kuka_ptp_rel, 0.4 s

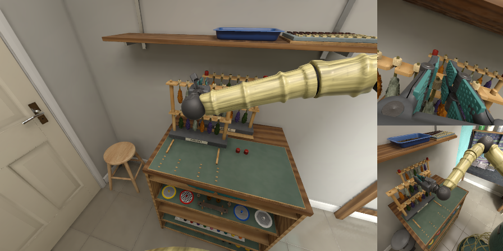R joints 119 18 68 116 20 89 111, 797 92 396, 100 -2 0, -2 -100 2, 16. Torso joints 645. Camera 135 19 648, 78 17 -60, 21 -98 0

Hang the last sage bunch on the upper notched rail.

PTP_REL {A1 -0.24, A2 -0.45, A3 0.33, A4 -0.60, A5 0.10, A6 0.57, A7 0.49}
GRIP(14.0)
